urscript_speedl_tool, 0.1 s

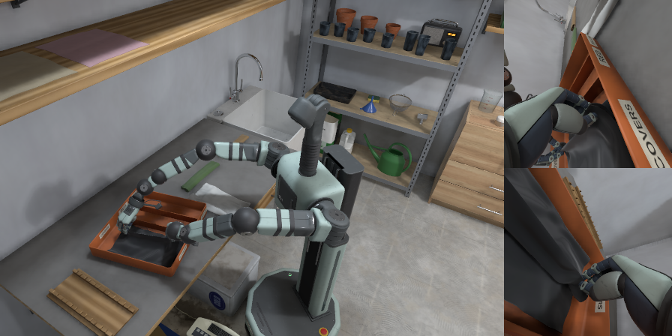R -493 1140 997, -28 96 -2, -43 -14 -89, 0, tips 14 41 102, 20 51 107, 3 45 105, -11 42 102. L -293 1143 951, -32 95 1, 7 3 -100, 0, tips 15 -40 101, 18 -50 106, 4 -46 104, -11 -42 103. Base. Camera 2039, 2 62 78, 100 -3 0

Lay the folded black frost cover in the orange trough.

speedl(in_tool([-0.004, -0.053, 0.026, 0.21, -0.10, 0.04]), a=5) # right
rq_move(255) # right
set_thumb([0.000, 0.000, 0.000]) # right
set_index([0.000, 0.000, 0.000]) # right
set_middle([0.000, 0.000, 0.000]) # right
set_ring([0.000, 0.000, 0.000]) # right
speedl(in_tool([0.026, -0.046, 0.027, 0.14, 0.13, -0.01]), a=5) # left
rq_move(255) # left
set_thumb([0.000, 0.000, 0.000]) # left
set_index([0.000, 0.000, 0.000]) # left
set_middle([0.000, 0.000, 0.000]) # left
set_ring([0.000, 0.000, 0.000]) # left
set_base([0.000, 0.000, 0.00])
